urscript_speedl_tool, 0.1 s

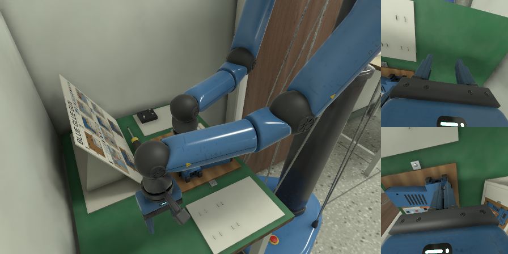R -20 582 533, 0 100 0, -88 0 -47, 8. L -76 570 335, 0 100 0, -88 0 -47, 56. Base. Camera 1432, -1 62 78, 100 1 0

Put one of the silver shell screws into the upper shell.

speedl(in_tool([0.002, 0.008, 0.021, 0.00, 0.00, 0.00]), a=5) # right
rq_move(255) # right
speedl(in_tool([0.000, 0.000, 0.000, 0.00, 0.00, 0.00]), a=5) # left
rq_move(103) # left
set_base([0.000, 0.000, 0.00])
